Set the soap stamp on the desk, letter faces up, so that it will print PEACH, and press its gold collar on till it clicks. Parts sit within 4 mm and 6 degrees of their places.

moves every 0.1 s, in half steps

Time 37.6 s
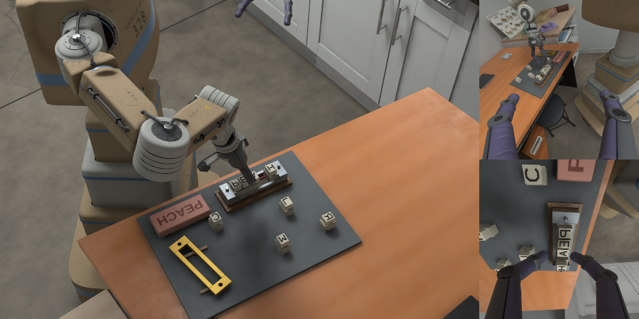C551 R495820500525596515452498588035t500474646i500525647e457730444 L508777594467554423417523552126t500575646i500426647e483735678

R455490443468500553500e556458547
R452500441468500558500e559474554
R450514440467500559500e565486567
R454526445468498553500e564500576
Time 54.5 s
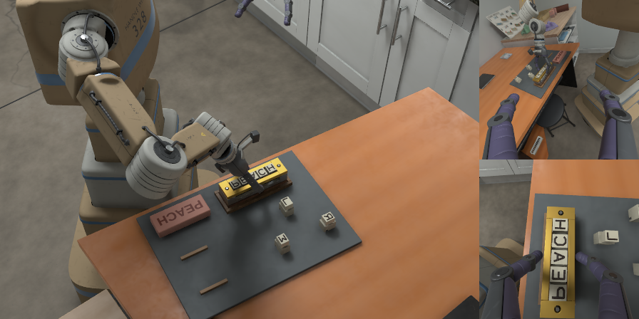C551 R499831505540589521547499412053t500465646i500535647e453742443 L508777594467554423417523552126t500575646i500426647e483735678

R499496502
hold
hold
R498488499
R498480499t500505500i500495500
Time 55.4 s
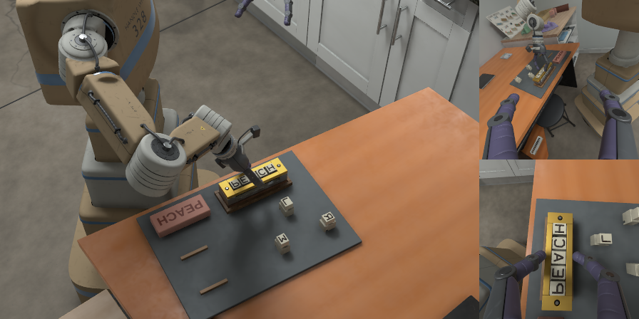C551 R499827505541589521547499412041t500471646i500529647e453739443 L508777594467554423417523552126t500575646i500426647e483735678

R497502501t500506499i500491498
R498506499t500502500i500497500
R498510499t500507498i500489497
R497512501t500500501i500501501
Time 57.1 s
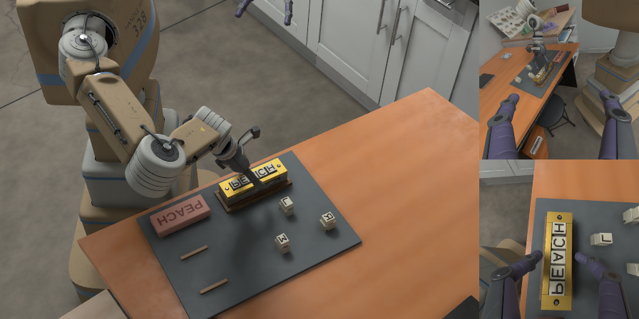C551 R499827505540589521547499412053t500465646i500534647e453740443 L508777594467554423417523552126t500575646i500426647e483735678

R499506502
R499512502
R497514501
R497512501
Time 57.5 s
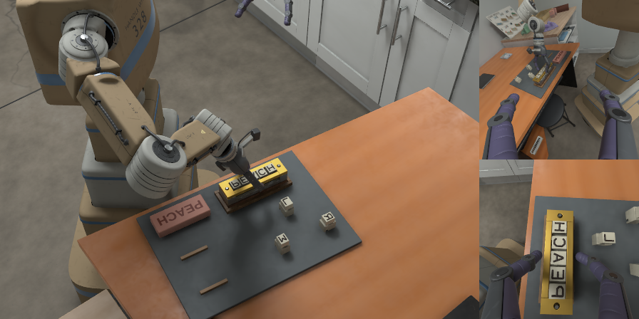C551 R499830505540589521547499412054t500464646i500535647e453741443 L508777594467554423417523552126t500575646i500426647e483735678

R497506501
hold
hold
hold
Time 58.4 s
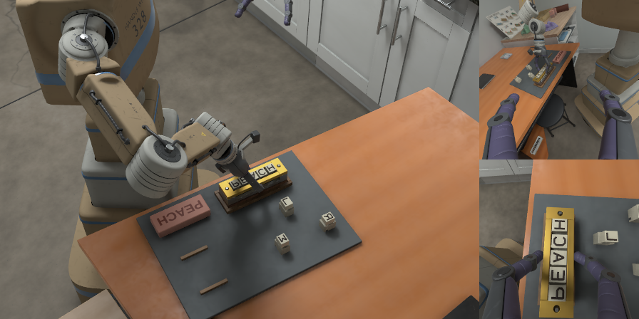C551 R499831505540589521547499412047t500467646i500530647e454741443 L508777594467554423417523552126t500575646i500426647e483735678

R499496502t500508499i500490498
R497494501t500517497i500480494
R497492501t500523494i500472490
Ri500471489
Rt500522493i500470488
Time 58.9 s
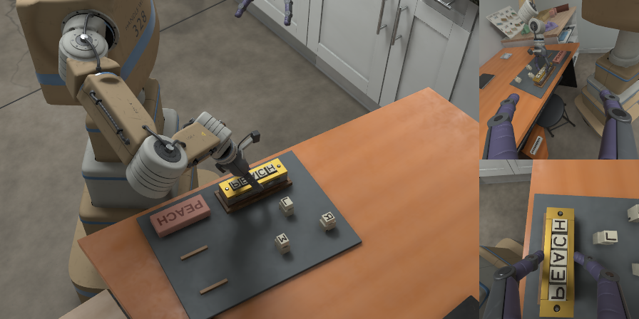C551 R499831505540589521547499412044t500469646i500529647e454741443 L508777594467554423417523552126t500575646i500426647e483735678

Ri500470489
hold
Rt500516496i500477493
R499496502t500506499i500492498
R499498502t500499500i500501500
Rt500497500i500503500
R497500501t500495500i500505500
Rt500491500i500510500
R497498501t500493500i500508500
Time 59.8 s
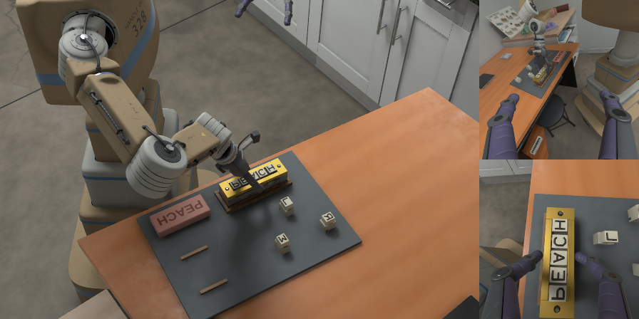C551 R499831505541589521547499412054t500464646i500535647e454741443 L508777594467554423417523552126t500575646i500426647e483735678

Rt500499500i500502500
R497490501t500491500i500510500
R497482501t500487500i500513500
R497462501
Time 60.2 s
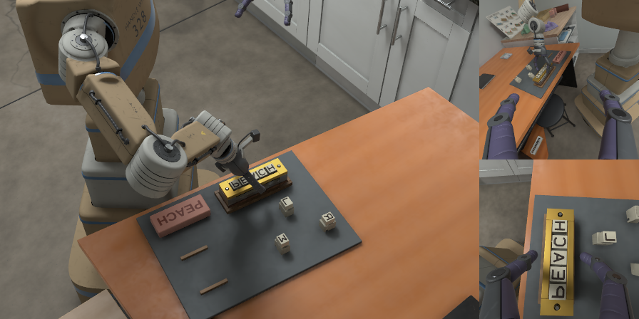C551 R499829505541589521547499412075t500454646i500545647e453741443 L508777594467554423417523552126t500575646i500426647e483735678

R497440501
R499426502
R499424502
R499436502
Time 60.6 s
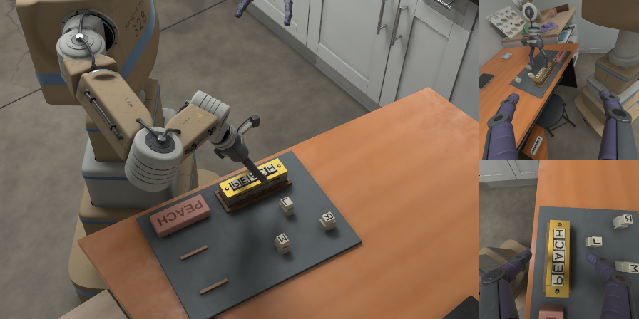C551 R499815505541589521547499412088t500447646i500552647e453733442 L508777594467554423417523552126t500575646i500426647e483735678

R498458499
R498476499
hold
hold
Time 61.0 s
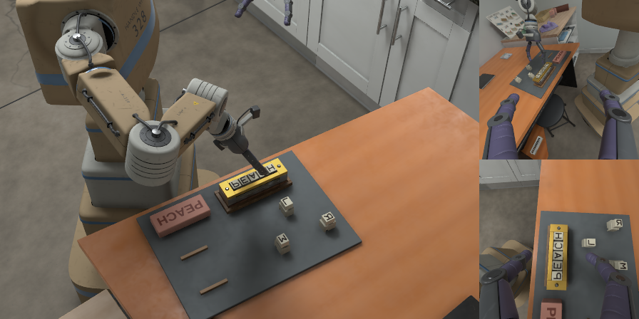C551 R499810505541589521547499412088t500447646i500552647e453730442 L508777594467554423417523552126t500575646i500426647e483735678

hold
hold
hold
hold
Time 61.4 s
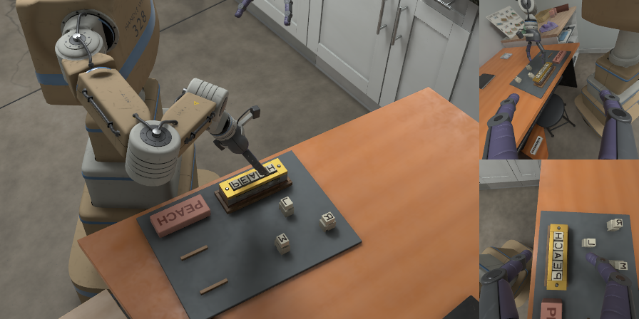C551 R499810505540589521547499412088t500447646i500552647e453730442 L508777594467554423417523552126t500575646i500426647e483735678

hold
hold
hold
hold
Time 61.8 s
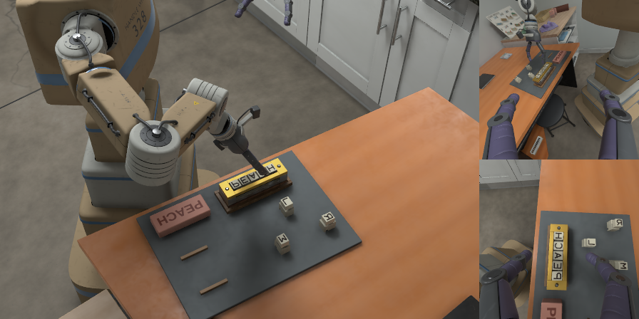C551 R499810505540589521547499412088t500447646i500552647e453730442 L508777594467554423417523552126t500575646i500426647e483735678

done
